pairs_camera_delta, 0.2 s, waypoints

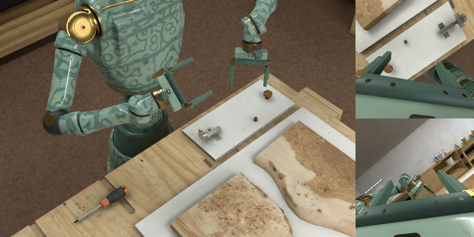R 67 -128 1518, 88 -48 6, 48 86 -19, 110. L 255 -133 1771, -2 89 45, -99 -7 9, 110. Base. Camera 2274, -1 -68 -74

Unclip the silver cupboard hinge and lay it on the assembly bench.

R: position x=+19 y=-27 z=+54 rotation rx=-14.9 ry=-14.0 rz=-5.9 | L: position x=+0 y=+0 z=+0 rotation rx=-0.1 ry=+0.0 rz=+0.0 | base forward=+0 left=+0 turn_left=+0.0
